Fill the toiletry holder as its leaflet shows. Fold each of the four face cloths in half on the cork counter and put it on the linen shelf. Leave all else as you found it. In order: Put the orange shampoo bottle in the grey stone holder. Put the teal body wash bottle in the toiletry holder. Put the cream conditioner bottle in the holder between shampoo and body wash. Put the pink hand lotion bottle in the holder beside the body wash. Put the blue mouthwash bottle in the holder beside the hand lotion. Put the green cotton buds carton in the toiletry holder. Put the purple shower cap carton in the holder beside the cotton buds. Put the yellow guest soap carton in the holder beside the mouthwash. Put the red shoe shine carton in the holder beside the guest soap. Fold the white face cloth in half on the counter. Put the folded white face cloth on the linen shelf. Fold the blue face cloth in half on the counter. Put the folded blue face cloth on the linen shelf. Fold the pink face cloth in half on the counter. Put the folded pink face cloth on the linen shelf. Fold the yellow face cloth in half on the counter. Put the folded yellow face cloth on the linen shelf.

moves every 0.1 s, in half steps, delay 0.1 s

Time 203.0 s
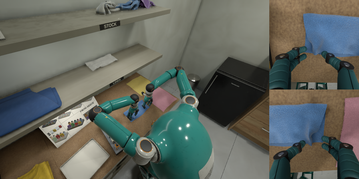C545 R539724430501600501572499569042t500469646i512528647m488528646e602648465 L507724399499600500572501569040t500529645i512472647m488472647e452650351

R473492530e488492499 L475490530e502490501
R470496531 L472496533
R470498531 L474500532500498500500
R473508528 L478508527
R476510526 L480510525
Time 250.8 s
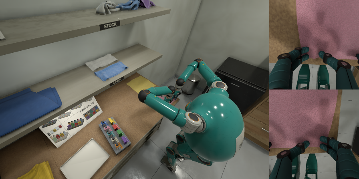C545 R611731457501600501571499570026t500479644i512523646m488522646e663652507 L585732432499600500571501570023t500520644i512479645m488479646e525653392

Ri500496500m500497500 L501502502t500498500i500503500
R497502497t500503500i500496500m500497500 L501502502t500498500i500503500m500503500
Ri500496499m500497499 L501502502t500498500i500504500
Rt500503499i500495499m500497499 L501502502t500498500m500503500
R497504497m500497499 L503502503t500498500m500503500
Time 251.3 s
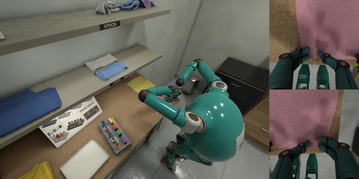C545 R611731457501600501571499570019t500483644i512519646m488519645e662652506 L586732432499600500571501570019t500518644i512482646m488481646e525653393

Lt500497499i500504499m500503499
Rt500501500m500498500 L503502503m500503499
R496502499i500497500
R497502497 L501502502m500502500
R497502497t500501500 L501502502i500502500
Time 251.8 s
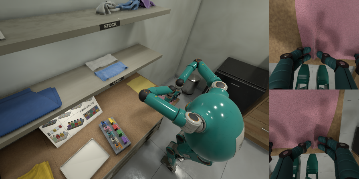C545 R610731456501600501572499570016t500484643i512518646m488517645e661652506 L586732433499600500571501570014t500515643i512484645m488484645e526653394

R497502497t500501500m500498500
Ri500497499 L503502503t500499500m500502500
R497502497 Li500502500
Rt500501500i500496499 L503502503
R497502497i500497500 Li500503500m500502500
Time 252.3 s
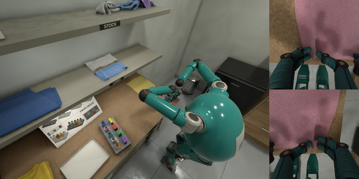C545 R610731456501600501571499570013t500486643i512516645m488516645e661652506 L587732433499600500571501570012t500514643i512484645m488485645e526653394

Rm500498500
hold
Ri500498500 Lt500499501m500502500
Rt500501501
Rt500503499i500496499m500497499 L501502502t500497499i500504499m500504499
Rt500509496i500491497m500492497 Lt500490496i500510497m500509497
R498502499t500515493i500486495m500487495 L501502502t500484492i500515494m500514494
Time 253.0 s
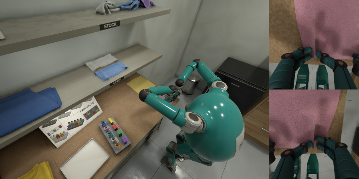C545 R610731455501600501571499570005t500490642i512513645m488512644e660652506 L587732433499600500571501570004t500510642i512488645m488489645e526653394

R497500497t500513494i500488496m500488496 L501500502i500513495m500512495
Rt500510496i500491497 L501498502t500488495i500510496m500510496
Rt500510496i500491497m500492498 Lm500509497
R498498499t500511495i500490496m500491497 L502498501i500510496
Ri500490496 Lt500488494i500511496m500510496
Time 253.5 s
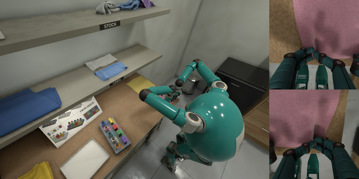C545 R609731455501600501571499570000t500494641i512508644m488507644e659652506 L587732434499600500571501570000t500506642i512492644m488493644e527653395

R500498500t500512494i500489496m500490496 L500498500
Lt500487494m500511496e502492501
Li500512495
Rt500513494m500490496
Ri500489495 L500502500498500499500t500486493i500513495m500512495
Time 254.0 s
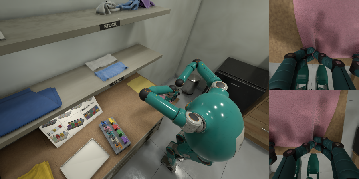C545 R609731455501600501571499570000t500494642i512507645m488507644e660652506 L587731434499600500571501570000t500506643i512493645m488493645e527652395

hold
Rt500513493i500488495m500489495 Li500513494
R500498500 Lt500485492i500513494
R500494500 L500494500m500512494
R500490500t500514493 L500488500
R500482500 L500482500
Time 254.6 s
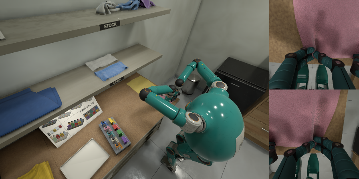C545 R609730455501600501571499570000t500494642i512507645m488507644e660651506 L587730434499600499571501570000t500506643i512493645m488494645e527652395

R500476500 L501478498
R498476499498500501500i500487494m500488495 L499474498502500499500
R499474498 L497472497
R495464494 L495464494
R492452491e494466492 L495452490
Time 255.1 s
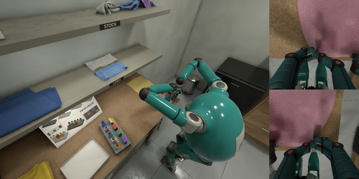C545 R609723455500600500571500570000t500495643i512507645m488507645e661647505 L587724433500600500571500570000t500506643i512493645m488494645e526647392

R491446489 L493446488
R491444487 L491444487
R491442487 L491444489e496462478
R491444487e495480494 L491446487e498462477
R491444487e495470490 L492444485
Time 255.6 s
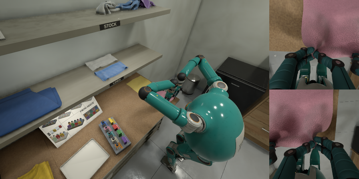C545 R606708451500600500571500570000t500495643i512507645m488507645e660639503 L585709430500600500571500570000t500506643i512493645m488494645e524638386

R492446485e492462485 L492444485
R492442483 L492442483
R493442481 L493442481
R493442479 L493442479
R494442477 L494442477
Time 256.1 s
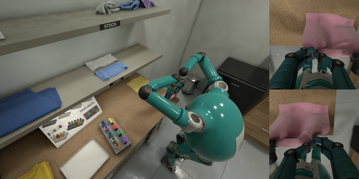C545 R605692447500600500571500570000t500495643i512507645m488507645e657630499 L583693426500600501571499570000t500506643i512493645m488494645e524630378

R493442479 L494442477
R493442479 L494442477
R494442477 L494442477e505470470
R494444477 L493446479e508470473
R495456482 L495454482
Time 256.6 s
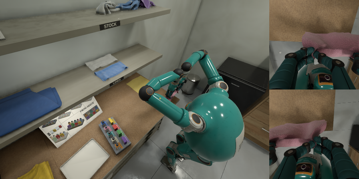C545 R603676441500600500571500570000t500495643i512507645m488507645e654622494 L581677420500600500571499570000t500506643i512493645m488494645e524623370

R497470489 L498468487
R497484495 L497484495
hold
R500500500
hold
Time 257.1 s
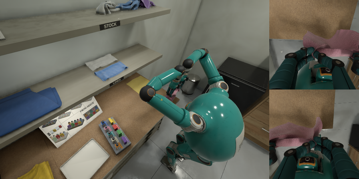C545 R602671438500600500571500570000t500495643i512507645m488507645e653620493 L581671417500600500571500570000t500506643i512493645m488494645e524621368

hold
hold
hold
hold
hold
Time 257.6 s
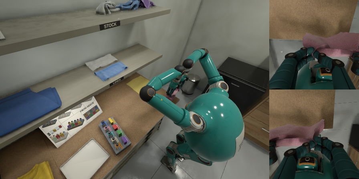C545 R602671438500600500571500570000t500495643i512507645m488507645e653620493 L581671417500600500571500570000t500506643i512493645m488494645e524621368

hold
hold
hold
hold
hold
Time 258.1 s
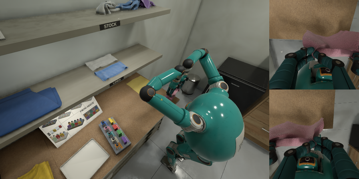C545 R602671438500600500571500570000t500495643i512507645m488507645e653620493 L581671417500600500571500570000t500506643i512493645m488494645e524621368

hold
hold
hold
hold
R499508502 L500508500
